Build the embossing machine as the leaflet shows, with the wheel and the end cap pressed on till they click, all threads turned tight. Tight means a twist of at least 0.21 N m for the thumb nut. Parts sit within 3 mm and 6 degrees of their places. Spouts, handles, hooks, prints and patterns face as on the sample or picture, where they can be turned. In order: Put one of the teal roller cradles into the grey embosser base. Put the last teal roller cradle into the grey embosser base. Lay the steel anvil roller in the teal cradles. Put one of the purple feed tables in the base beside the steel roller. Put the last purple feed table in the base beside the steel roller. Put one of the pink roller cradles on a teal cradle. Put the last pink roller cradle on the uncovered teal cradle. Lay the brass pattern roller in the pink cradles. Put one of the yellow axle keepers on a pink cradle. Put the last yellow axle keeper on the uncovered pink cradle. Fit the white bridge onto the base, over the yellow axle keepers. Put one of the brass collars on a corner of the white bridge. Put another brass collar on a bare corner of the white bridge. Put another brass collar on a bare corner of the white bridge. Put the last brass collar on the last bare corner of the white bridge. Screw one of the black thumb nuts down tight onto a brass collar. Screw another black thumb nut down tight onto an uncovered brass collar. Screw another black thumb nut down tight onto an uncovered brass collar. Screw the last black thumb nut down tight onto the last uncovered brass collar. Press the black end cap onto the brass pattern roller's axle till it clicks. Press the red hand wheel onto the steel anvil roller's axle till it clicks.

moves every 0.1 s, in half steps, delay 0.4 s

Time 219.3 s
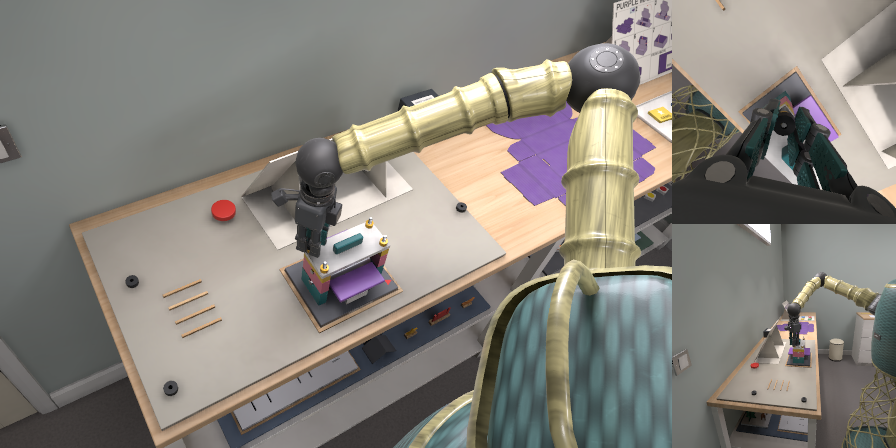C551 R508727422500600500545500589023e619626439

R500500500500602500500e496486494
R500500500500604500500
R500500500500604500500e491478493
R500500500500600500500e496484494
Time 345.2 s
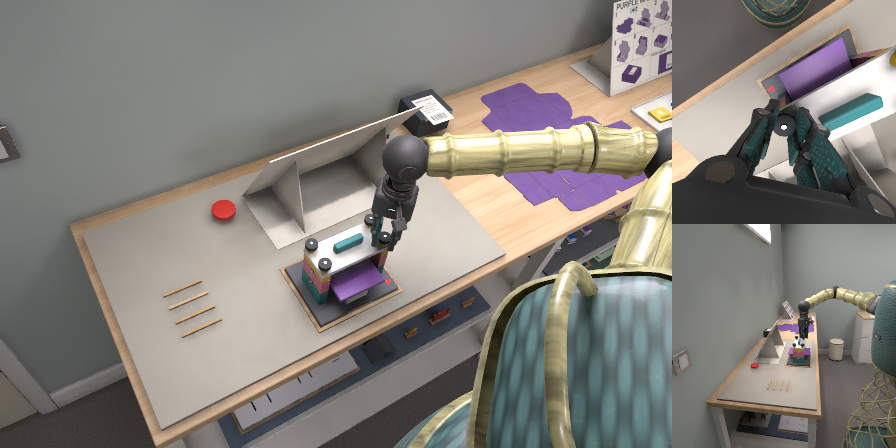C551 R547728430500600500406500534023e666655428

R500500500502600500500e502500500
R500500500502600500500
R500500498502600500500
R498500498502600500500e496504502
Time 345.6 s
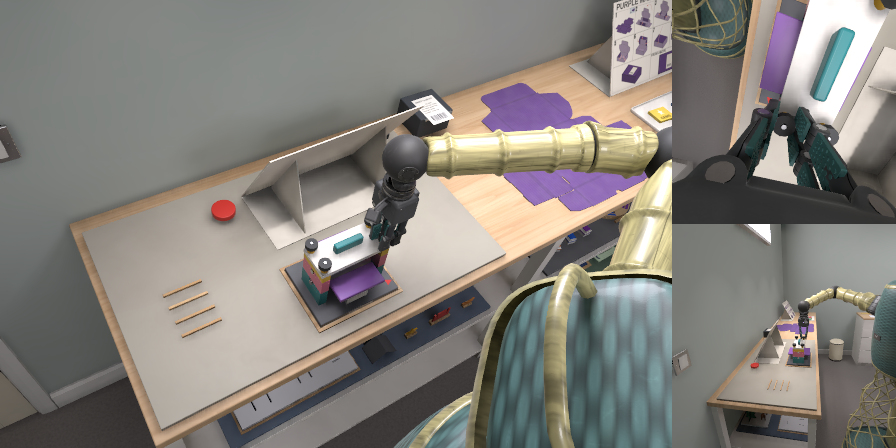C551 R547728430500600500455500589022e666655428

R498500498502600500500
R500500500502600500500
R500500500502594498500
R500500498502586498500
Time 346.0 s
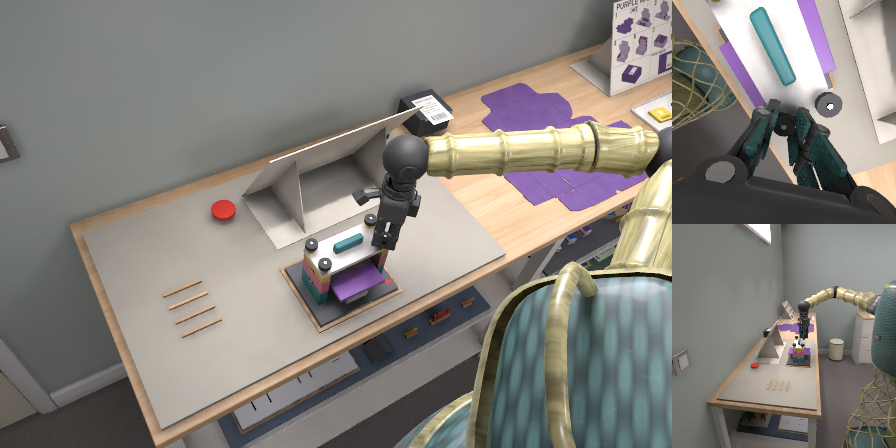C551 R547728430500600500529500596022e666654428

R498500498502572498500
R498500498502560498500e498500502
R500500500502556500500
R500500500502554500500
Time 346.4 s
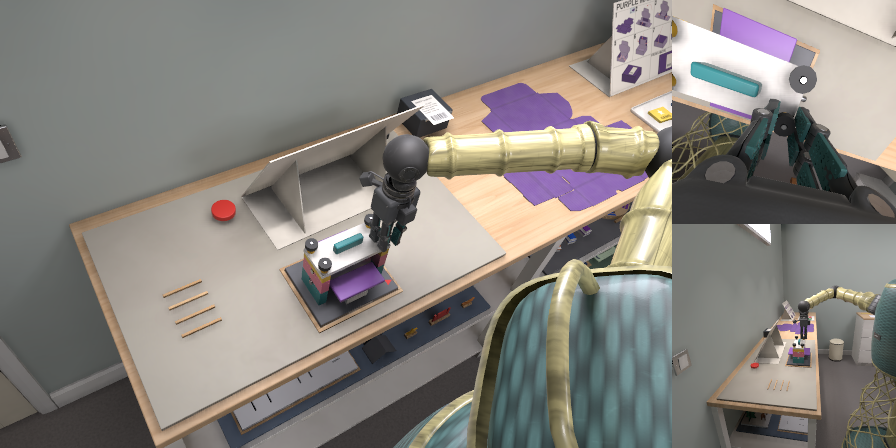C551 R547729430500600500586500551022e666654428

R500500498500494500500
hold
hold
hold
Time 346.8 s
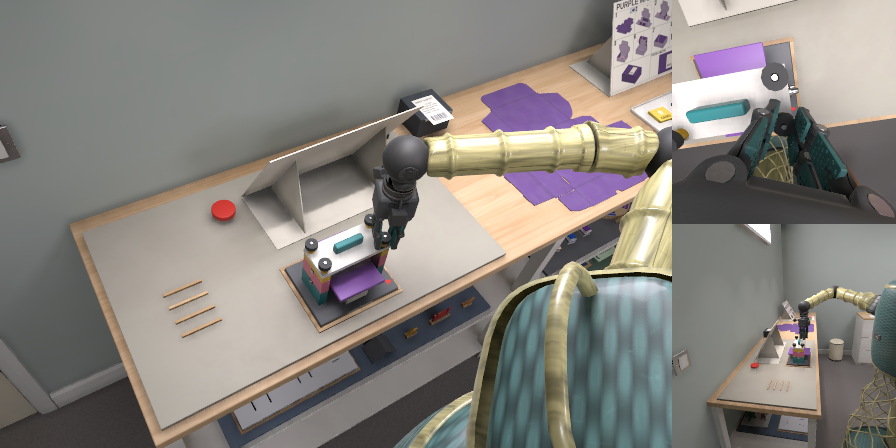C551 R547729430500600500600500505022e666654428

hold
R498498498500498500511
hold
hold
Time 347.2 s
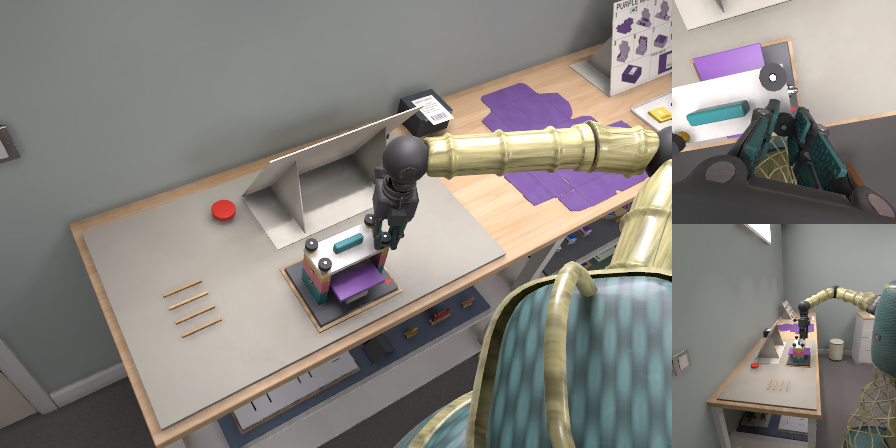C551 R547729430500600500600500507022e666654428

hold
R500498500
R500490500
R500480502500498500500
R499460508504496500500
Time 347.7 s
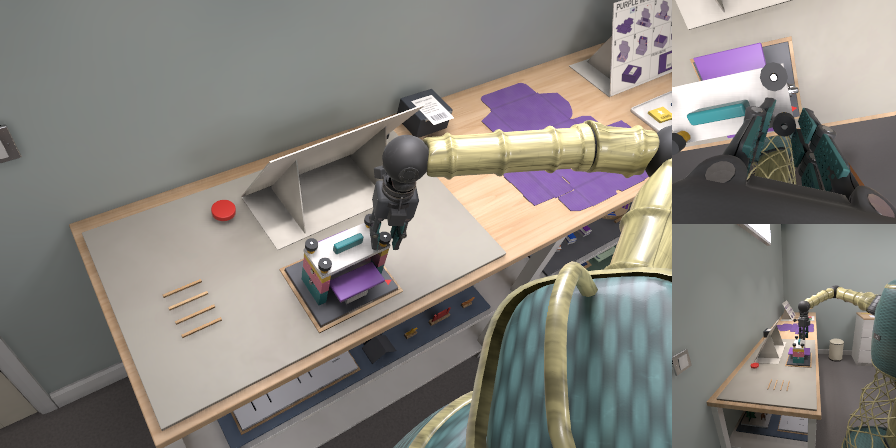C551 R547729430500600500600500508033e666654428

R500444520506496500500
R505442534508494501500
R512452547510490501500
R523476564512488501500e527516486
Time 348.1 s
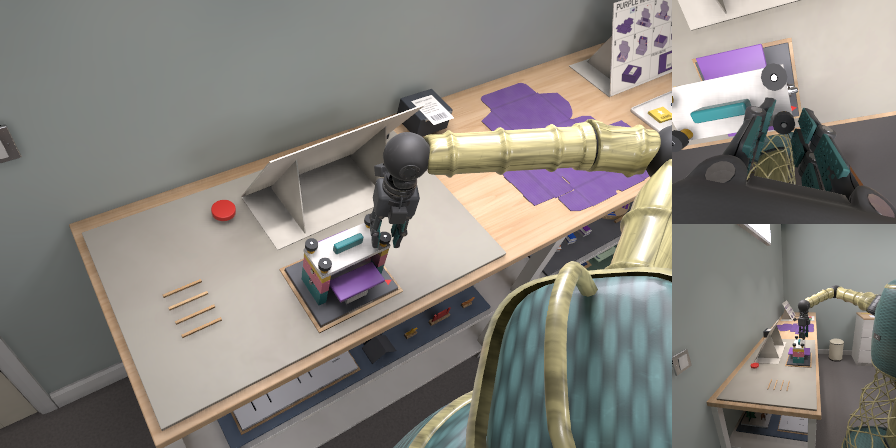C551 R547726431500600500600500509033e666653428

R535500579514488501500e533530483
R543514587514490503500
R546518593514488503500
R548520594516488503500
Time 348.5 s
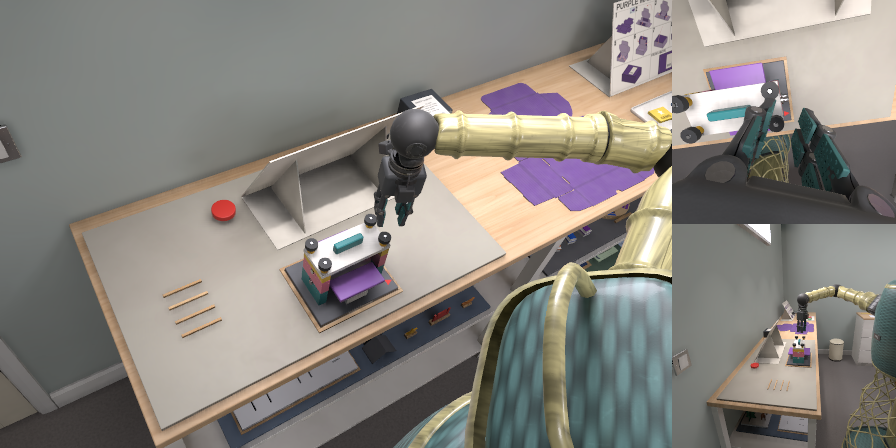C551 R548715438499600506599500514033e669652426

R548520594516488503500
R548520594516488505500
R546518595516488505500
R548520594516488505500
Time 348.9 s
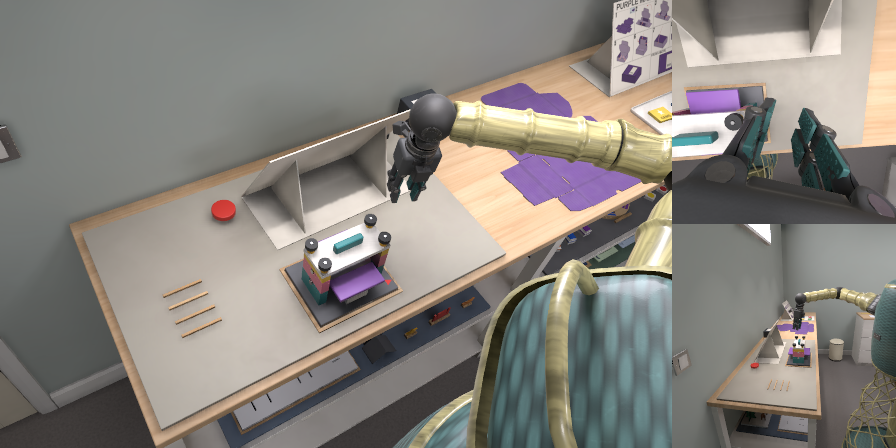C551 R557716457496599515597501523033e677658421

R546520595516486505500
R546518595516486505500
R546518595517488507500
R548520594515488507500
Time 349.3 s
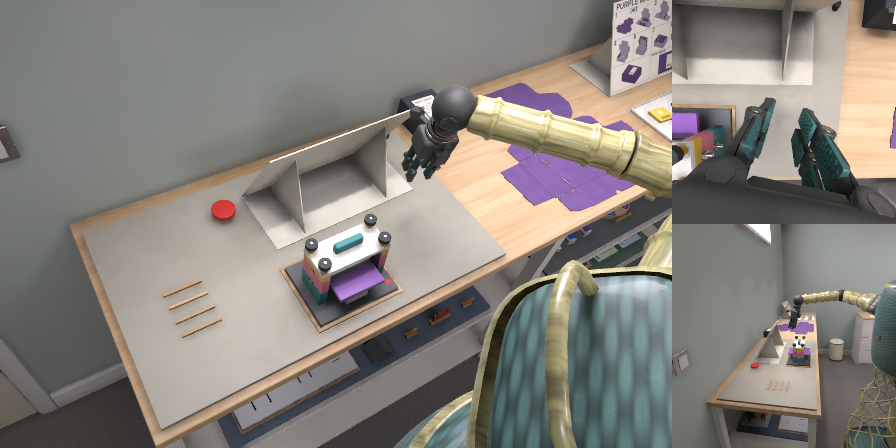C551 R567721478491596526595501532033e684664416

R544520595515488507500
R532522598517486507500
R518526601519486508500
R496532597519486510500
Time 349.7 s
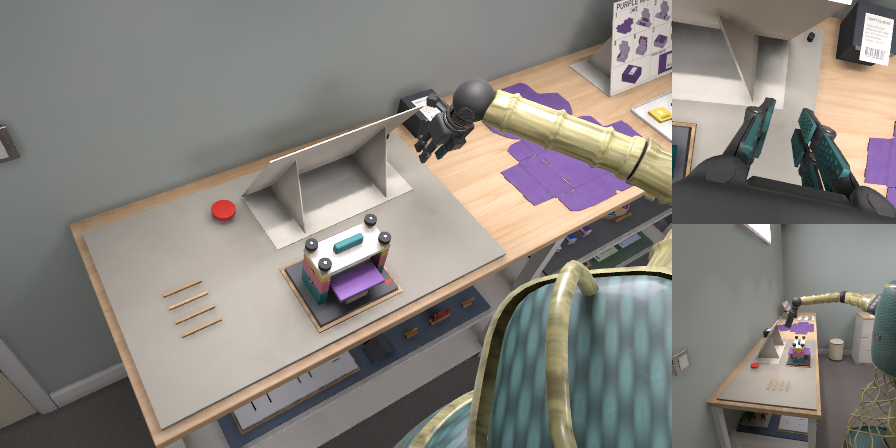C551 R578725499484592535591501541033e688668413

R474534592517484511500
R449536583517484509500e442484547
R430536572517486509500
R419536561515488509500
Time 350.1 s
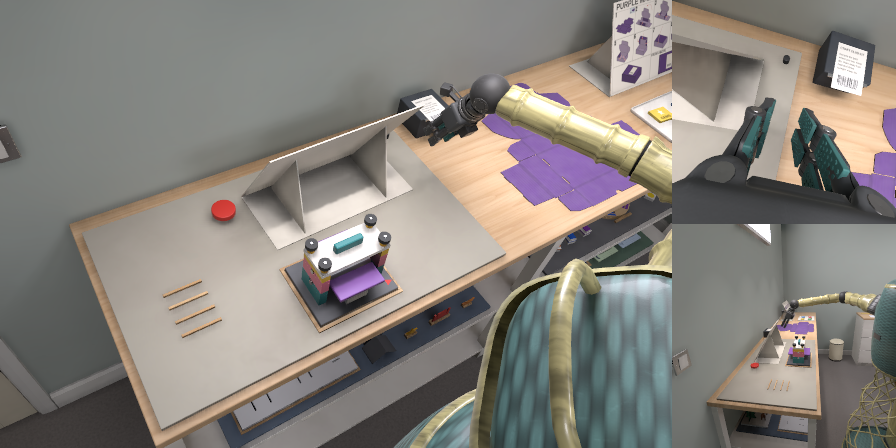C551 R585730521475587542587501550033e686668414

R414530555515488509500
R418530547513488509500
R427528538513490507500
R442526527510494505500
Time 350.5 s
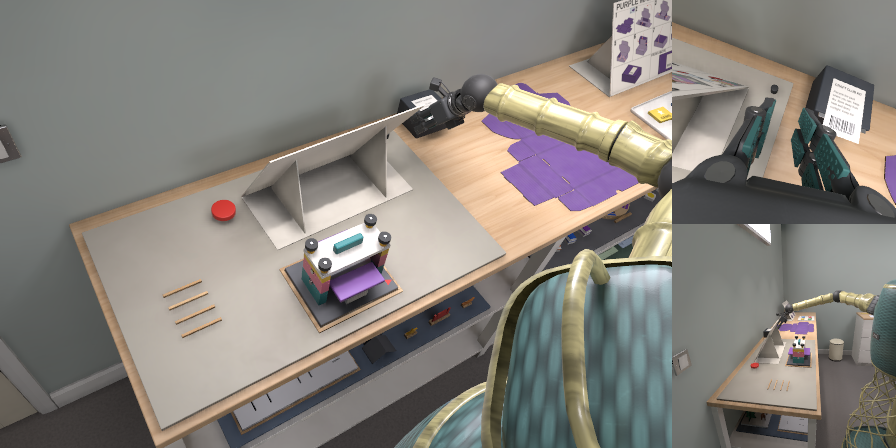C551 R577739540464580548580501560033e674664423

R457526516506496505500
R474524504
R488518497
R495510492
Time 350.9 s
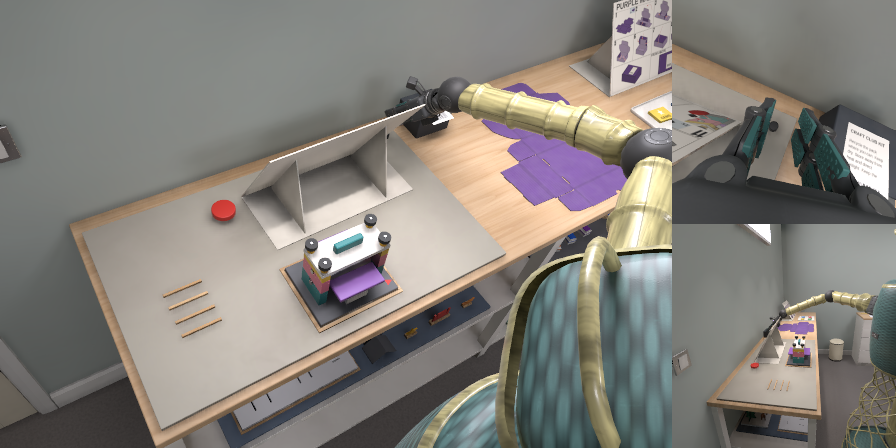C551 R562746553454573551575501566033e658661433

hold
hold
hold
R500504498500500500500
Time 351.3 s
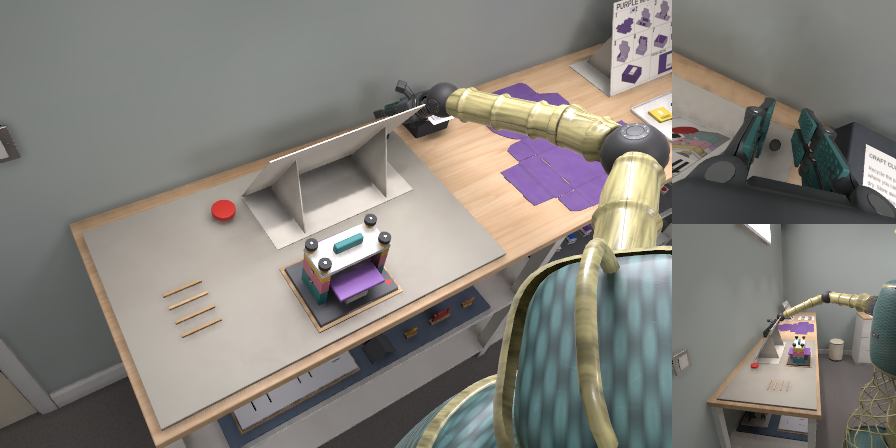C551 R556751556452571552573501568033e651663437

hold
hold
hold
hold
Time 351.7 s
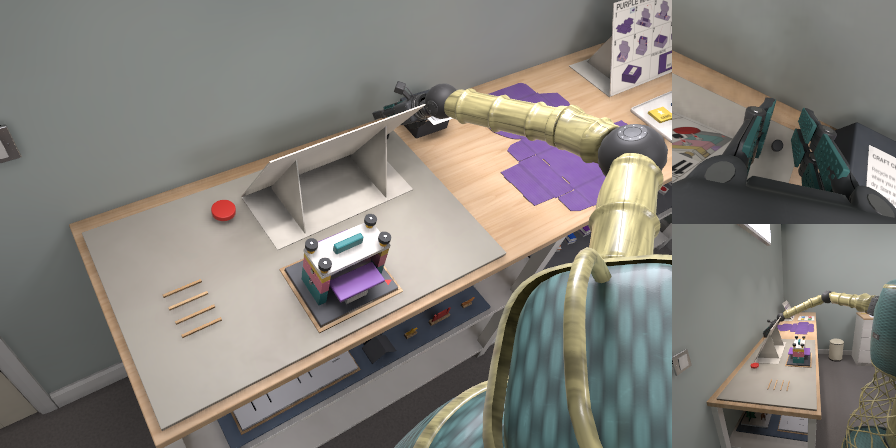C551 R556751556452571552573500568033e651664437

hold
R504504500
R506504501
hold
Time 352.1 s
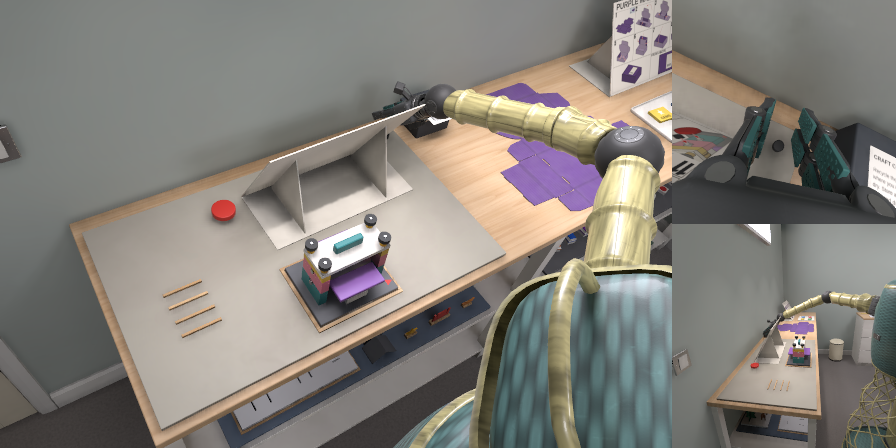C551 R556751556452571552573500568033e651665437

hold
hold
hold
R497506492
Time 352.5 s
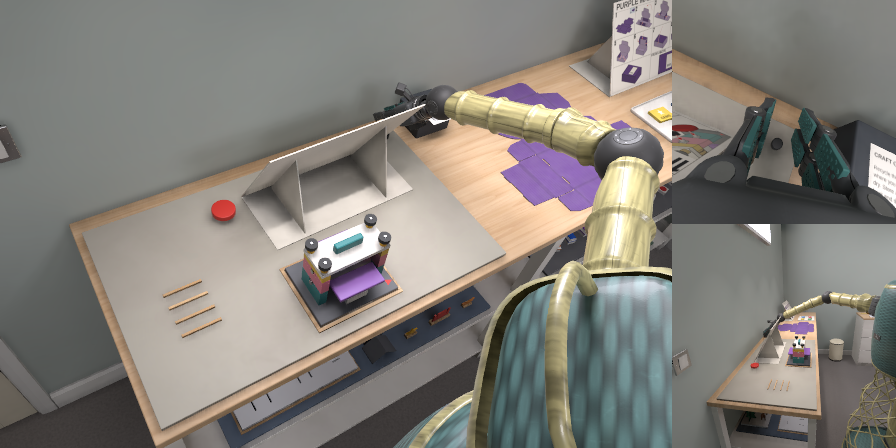C551 R557753556452571552573501568033e651666437

R499518490
R499528490e500520500
R497532492502502500500e494524504
R498528494
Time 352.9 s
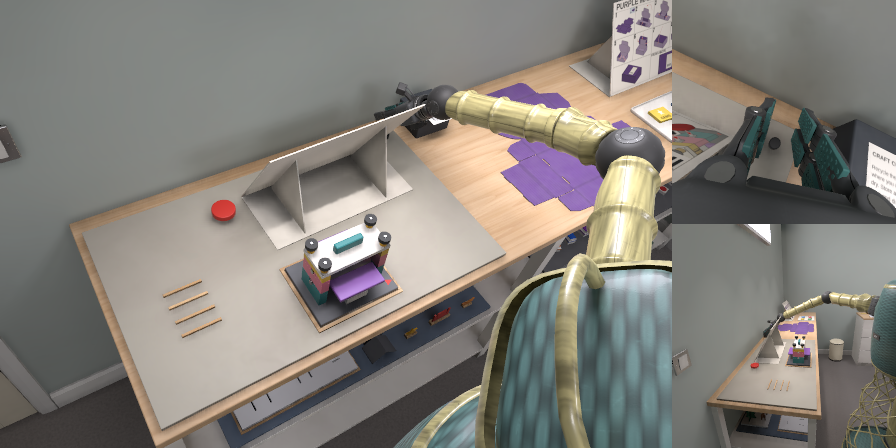C551 R557753557452571552573501568033e651665437

R498518494
R500508496
R500502496
hold
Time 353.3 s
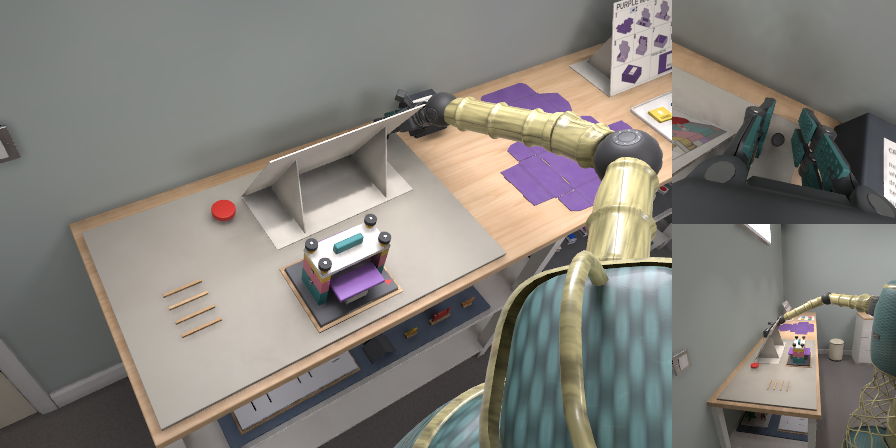C551 R557758556452570552574500568033e651667437

hold
R498500496500500500475
hold
hold
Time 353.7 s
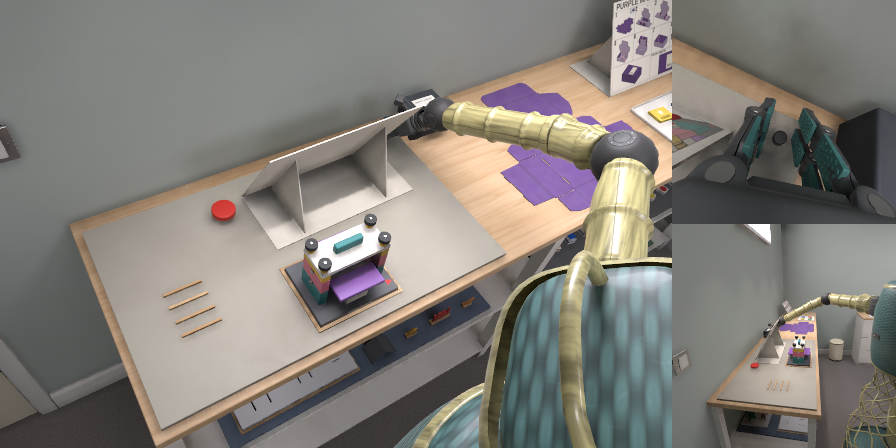C551 R557761556452570553574500567033e650668437

hold
hold
hold
hold
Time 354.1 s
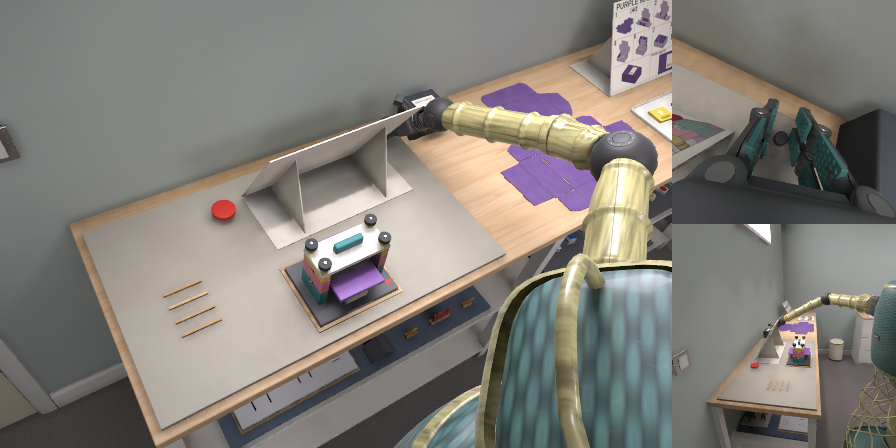C551 R557761555452570553574500567017e650668437

hold
R502492498
R504482496498502498500
R509478489494504499500
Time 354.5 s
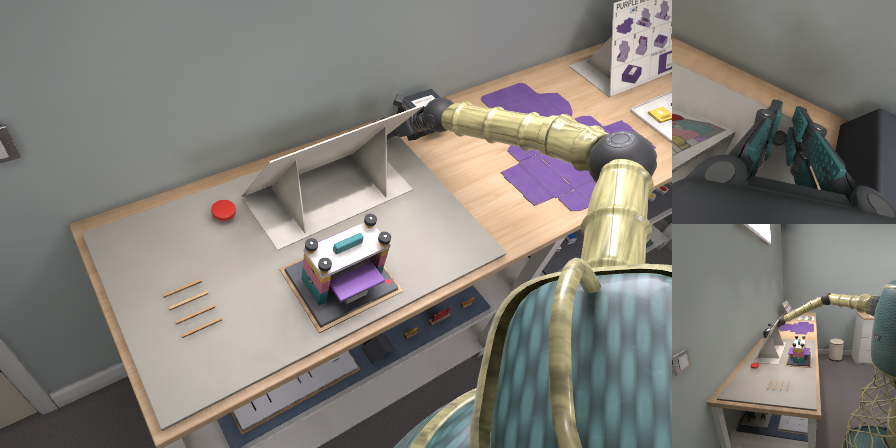C551 R557761555452570553574500567017e650669437

R514482479490508497500
R521484468486512495500
R527484460482514496500
R532482453480516496500
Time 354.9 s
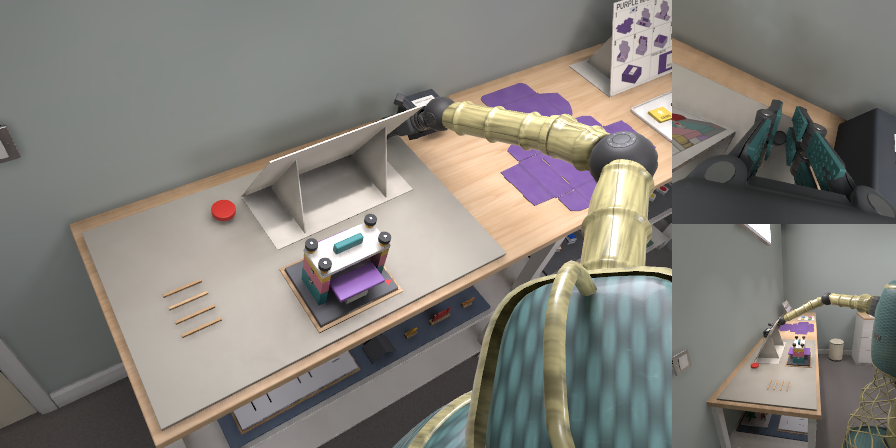C551 R557759555453571553574500567017e650668437

R534480449478518496500e539492481
R534480447476518496500
R534482447474518496500
R530482447474518498500
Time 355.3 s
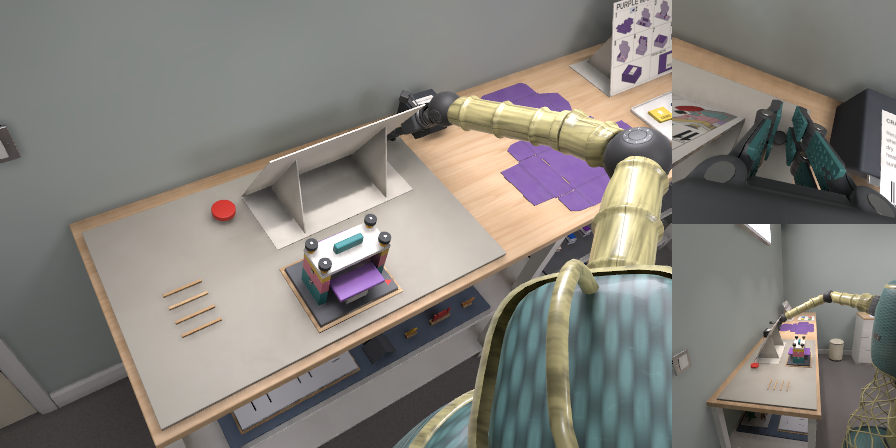C551 R562756549459577549580505560017e655663435

R524482446474518500500
R519484442474518500500
R513486441476518502500
R505488439476518502500
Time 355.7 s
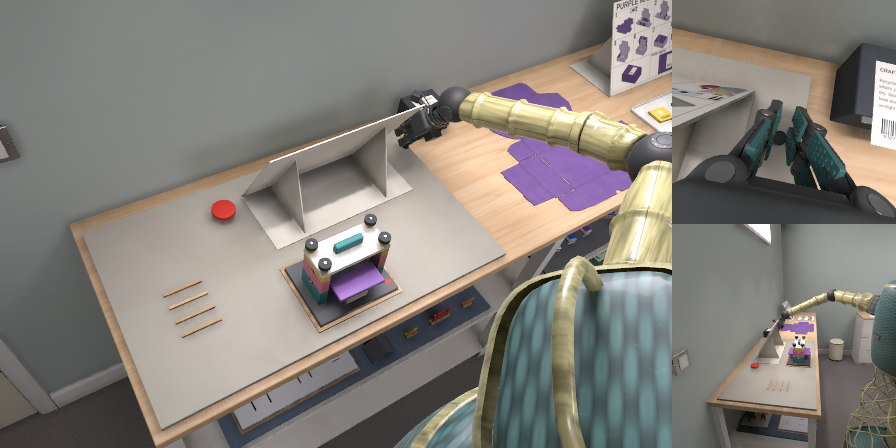C551 R570753538467586540587512547017e664661430

R497490438474518504500
R491492437474518506500
R485492435476518506500
R482494433477518508500
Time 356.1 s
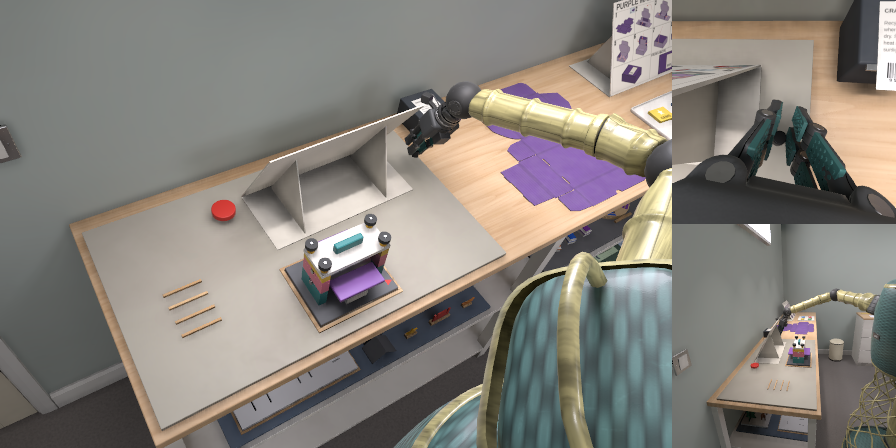C551 R576750527471591528593520532017e671661426

R480496433477518508500
R480496433477518510500
R480494433477518512500
R483496435477518514500
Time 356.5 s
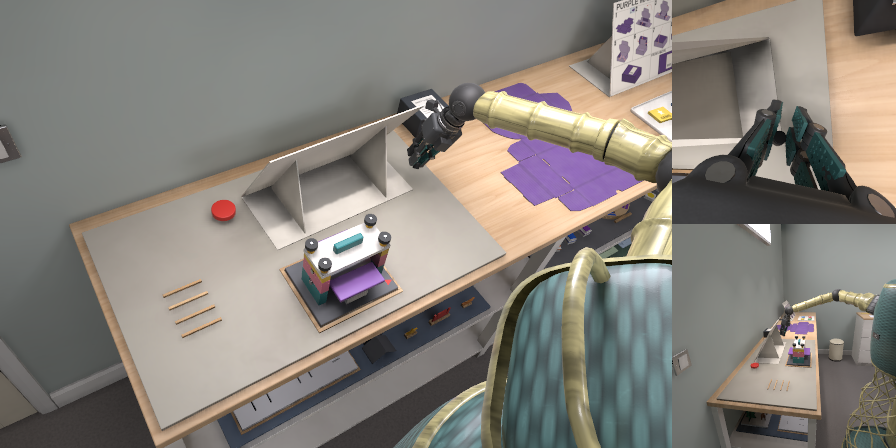C551 R575748514470594515595528514017e675661423

R483496435477518514500
R483498437479518514500
R485498439479518516500
R485498439481518516500
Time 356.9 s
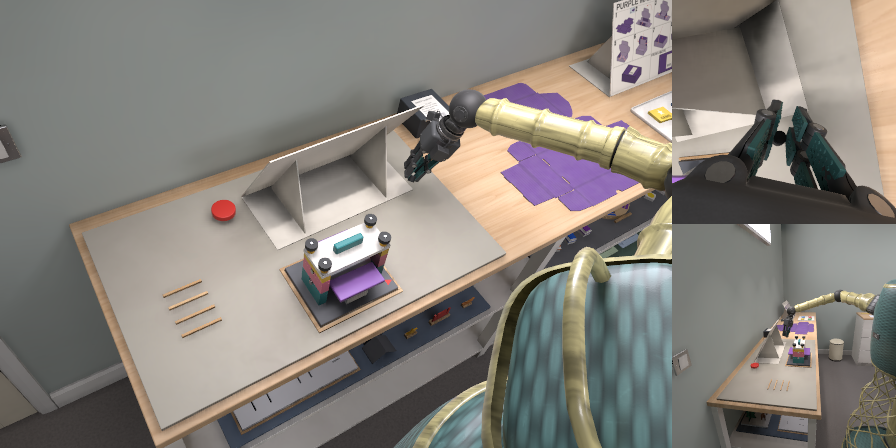C551 R571747500464593504593536495017e679663420

R485496439481518518500
R485496439481518518500
R487498439484518519500
R487498441484518519500
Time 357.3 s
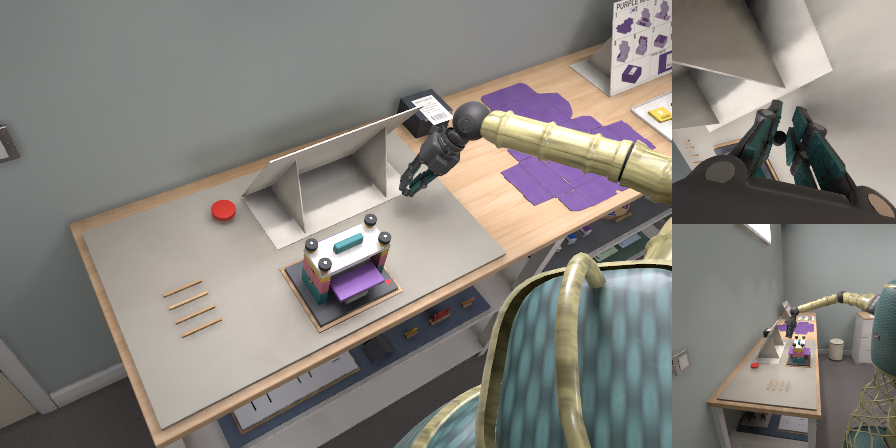C551 R567746486455589495587543476017e685667415

R487496441484518519500
R483496439486518521500
R481494437488518521500
R483494439490516521500
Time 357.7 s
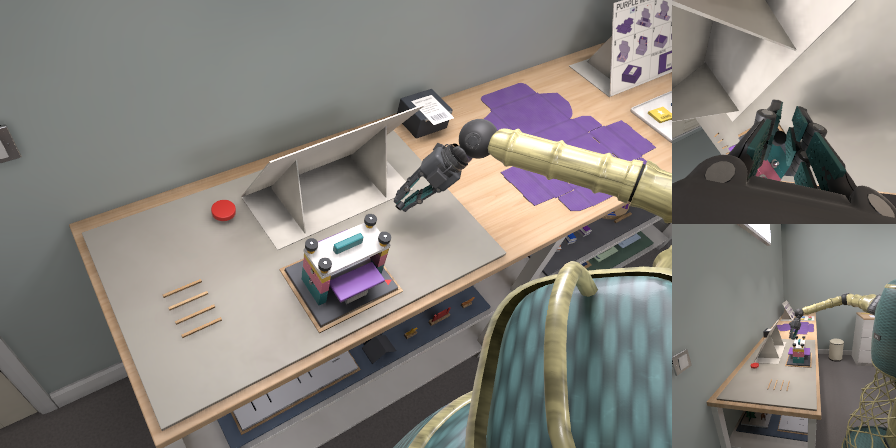C551 R563745472443582492577549459017e692673408

R483494441490516521500e529522459
R486494449492514519500
R489496459493512515500
R492502471495508510500
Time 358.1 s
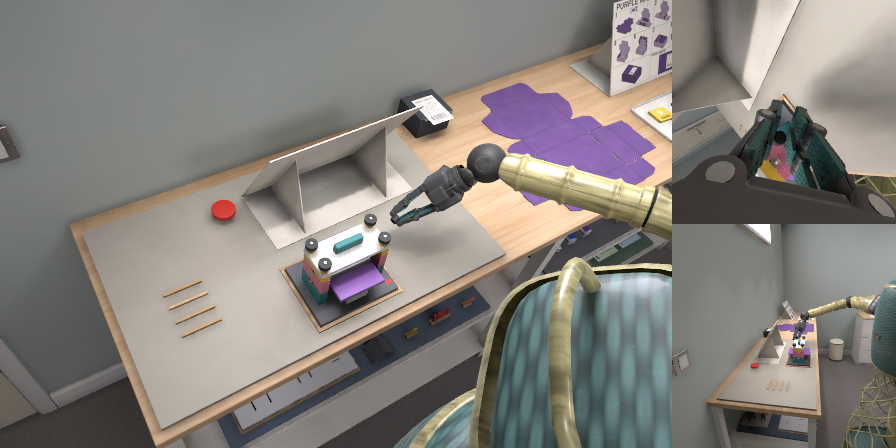C551 R560744459430571492562555443017e700680399

R494508478497506508500
R499512490
R500514496
R498510498500500500500
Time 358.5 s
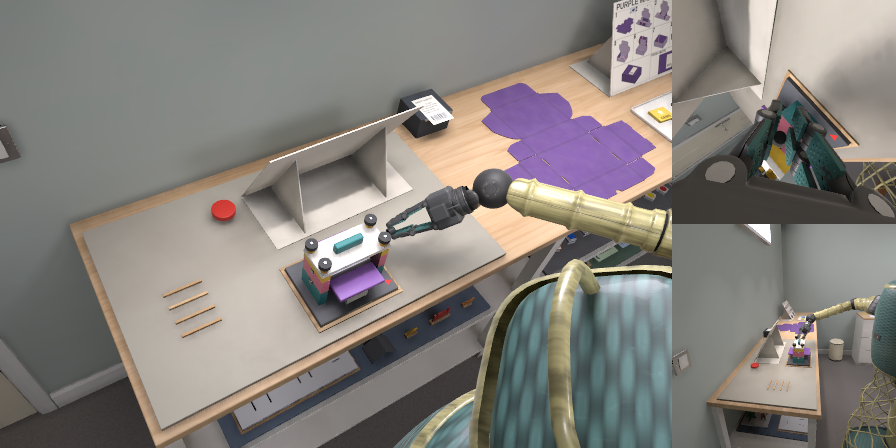C551 R557743448420560496547558434017e705684391

hold
hold
hold
hold
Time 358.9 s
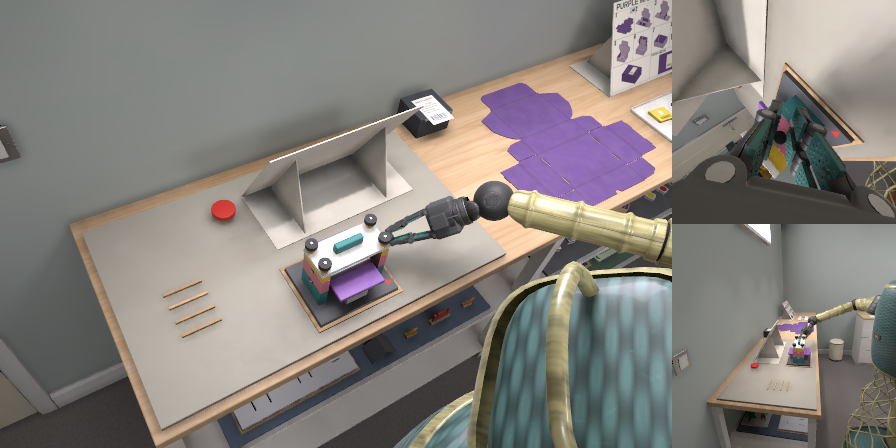C551 R557746446418557498543559432017e706686389

hold
hold
hold
hold
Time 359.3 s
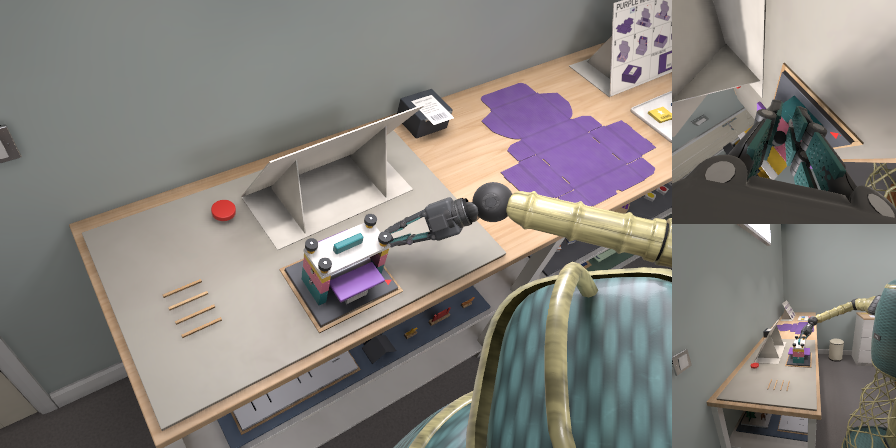C551 R556746445418557498543559432017e706685390

hold
hold
R498496498
R496494496
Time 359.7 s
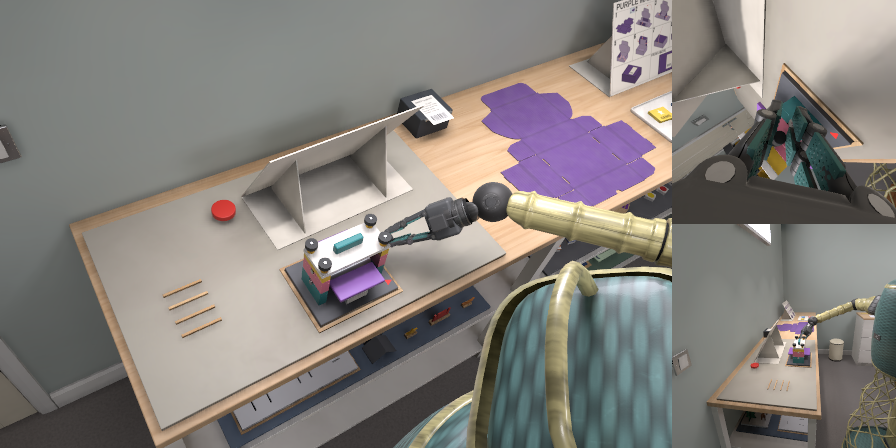C551 R557746446418557498543559431017e706685390

hold
hold
hold
R498500500
hold
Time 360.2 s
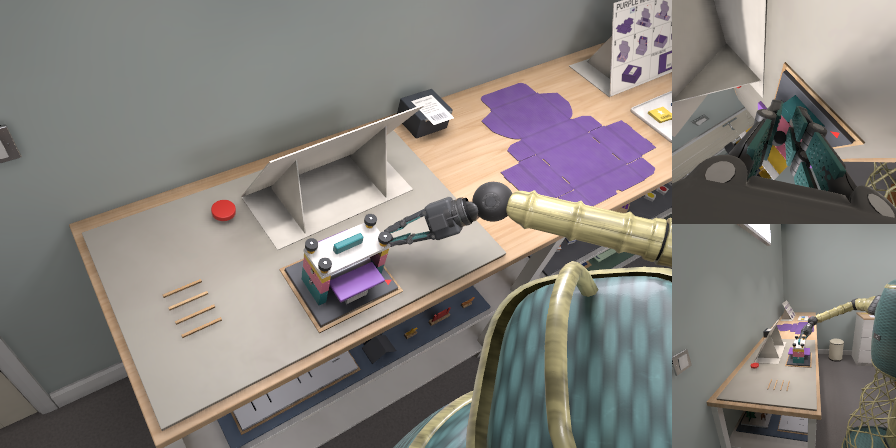C551 R556746445418557498543559432017e706685390

hold
hold
hold
R502500500
R502502502
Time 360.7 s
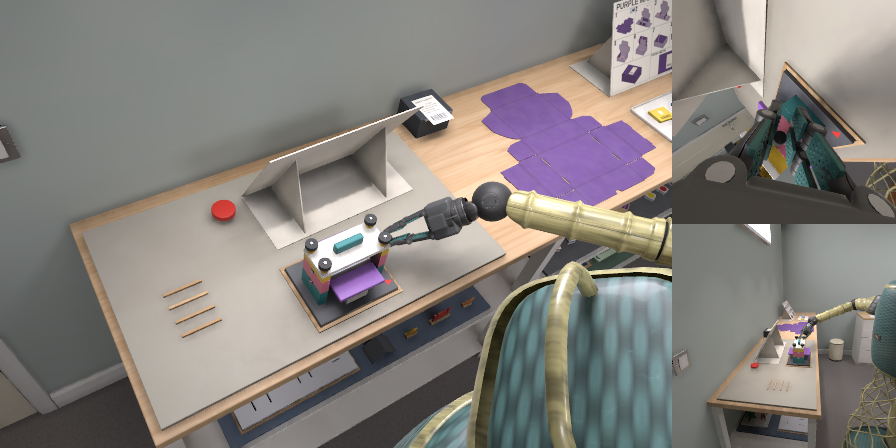C551 R556746445418557498543559432017e706685390

hold
hold
hold
R498500498500500502500
R496500498
